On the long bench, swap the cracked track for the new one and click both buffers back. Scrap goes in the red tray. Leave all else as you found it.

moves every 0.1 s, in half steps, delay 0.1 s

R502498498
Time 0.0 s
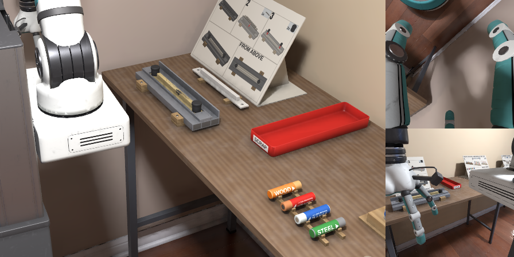C531 R394699682500600500460500592158t500410647i585472647m553573647r447573647l415472647e423571609

Ri502499499l498499499
Ri510497495l490497495
Ri519494489l481494489
Ri518494489l482494489
Ri516495489l484495489
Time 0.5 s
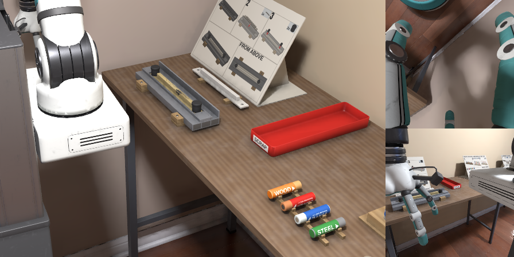C531 R394699682500600500460500592158t500410647i598468640m553573647r447573647l402468640e423571609

Ri512496491l488496491
hold
hold
R504500501500502500500
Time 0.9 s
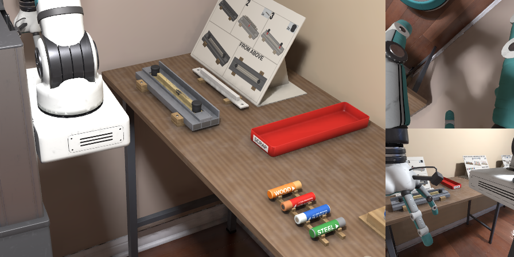C531 R394699682500600500460500592158t500410647i612463630m553573647r447573647l388463630e423571609

R525502509500512500500t500504500m498497500r502497500
R547504518500522500500t500507500m496494500r504494500
R565506524500530500500t500510500m494492500r506492500
R574508528502536500500t500510500m494492500r506492500
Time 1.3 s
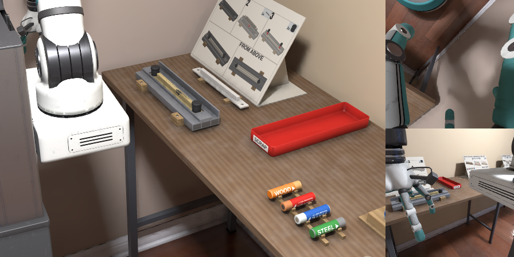C531 R401700685500600500471500596152t500416647i612463630m550568647r450568647l388464630e425571611

R576510530502538500500t500509500m494492500r506492500
R576510530500536500500t500506500m494492500r506492500
R576510530500536500500t500505500m494491500r506491500
R576508530502538500500t500505500m494491500r506491500
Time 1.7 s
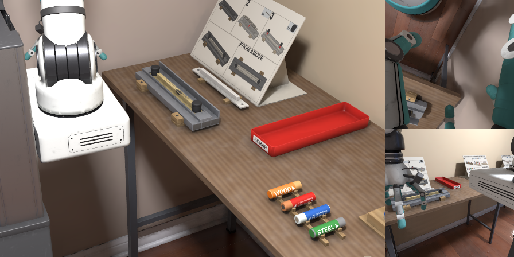C531 R417703692500600499499501600128t500427647i612463630m542558647r458558647l388464630e430573615

R576508530502538500500t500507500m493491500r506491500
R576508528500536500500t500508500m493491500r507491500
R576508530500536500500t500508500m493491500r507491500
R575510530500538498500t500508500m493491500r507491500
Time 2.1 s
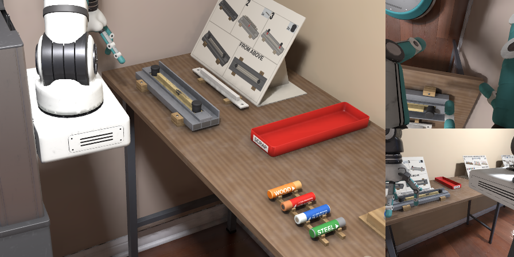C531 R434705699499600500527500596104t500435647i612463630m534547647r466547647l388464630e437576620

R574508528502538498500t500508500m493491500r507491500
R574508528502536500500t500508500m493491500r507491500
R576508528502536500500t500508500m493490500r507491500
R576510530500536498500t500509500m493490500r507490500
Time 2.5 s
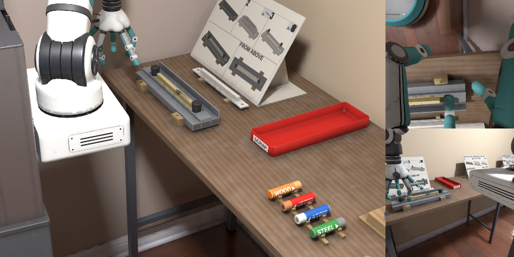C531 R450707706499600500553500585080t500445647i612463630m526536647r474536647l388464630e444580625

R575508530500536498500t500510500m493490500r507490500
R574508528502538500500t500511500m497495500r504495500
R574508528502538500500t500511499m497496499r503496499
R572508527500536500500t500511499
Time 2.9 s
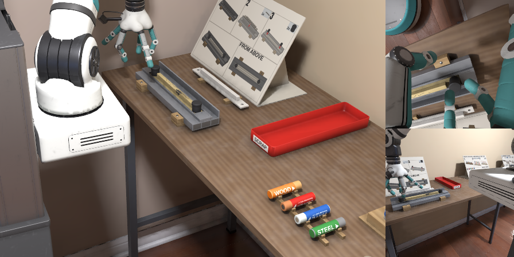C531 R467710713499600500575500566056t500458647i612463630m519527647r481527647l388464630e451586631

R563506525500530500500t500503499m497497499r502496499
R549504518502524498500t500510496i499501501m493491496r507491496l501501501
R527502508502514498500t500501500i501500499m501500500r500500501l499500499
Rt500502501m502502501r498503501
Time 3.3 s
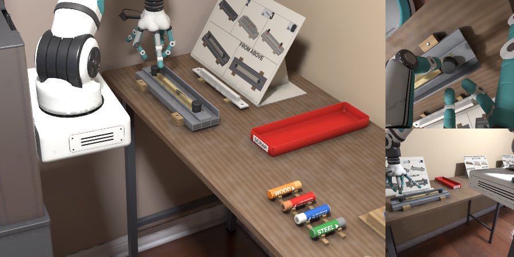C531 R480711719500600500587500549039t500469644i611464631m515521645r485521645l389464631e457593635

Rt500498502r497504502
Rt500508497i501500499m496494497r504494497l499500499
Rt500500501i502499498m501501500r499501500l498499498
Rt500500501i503499497l497499497
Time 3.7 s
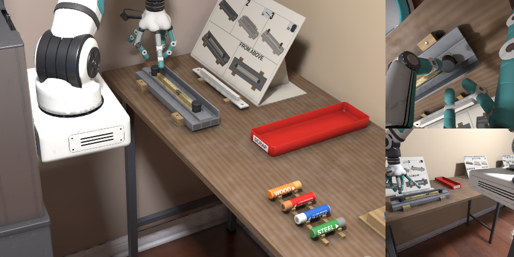C531 R480711719500600500588500548038t500471645i610464632m516521645r484521645l390464632e458593635

R497496497
Rm501502501
R497496497
hold
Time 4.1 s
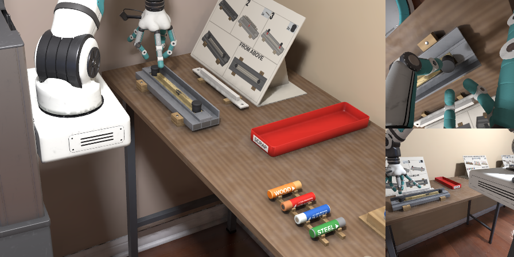C531 R480711719500600500587500548046t500469646i611464631m518525646r482525646l389464631e458593635

hold
R501516494
R500536492
R500544492
R499538494
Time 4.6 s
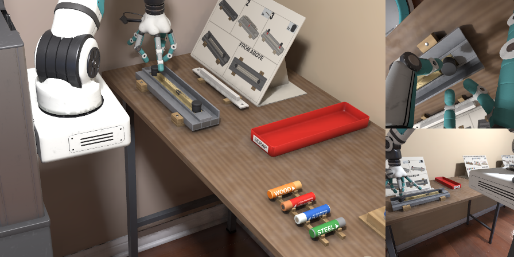C531 R480715718500600500587500548046t500469646i611464631m518525646r482525646l389464631e458594636

R499532496
R499528496
R499516496
hold
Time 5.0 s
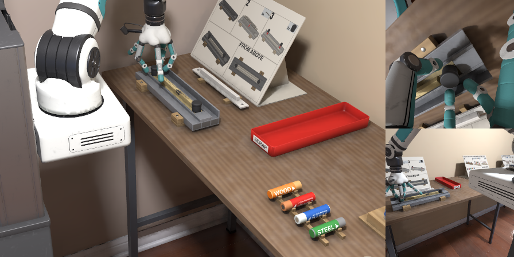C531 R480723718500600500587500548046t500469646i611464631m518525646r482525646l389464631e459598639

hold
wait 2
Rt500503500i502499498m498497500r502498500l498499498
Rt500507500m496495500r504495500
Rt500509500m494492500r506492500
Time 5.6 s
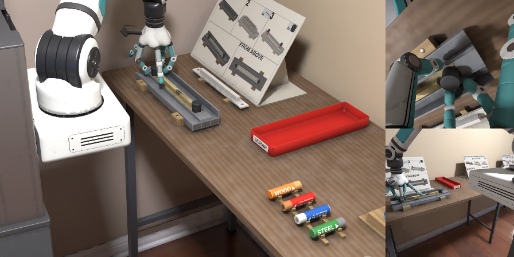C531 R480724717500600500587500548043t500471646i612464630m517524647r482524646l388464630e459598639

Rt500510500m493491500r507491500
Rt500503499m498498499r501498499
Rt500512494i498501502m494491495r506491495l502501502
Rt500519489i495502504m490485490r510486491l505502504
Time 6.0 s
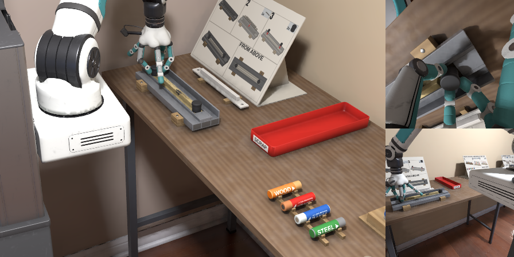C531 R480724717500600500587500548026t500479646i613463629m512517647r488517646l387463629e459598639

Rt500520488i492503507m489484489r511485490l508503507
Rt500517490i492502506m490486491r509488492l508502506
Ri495501504l505501504
hold
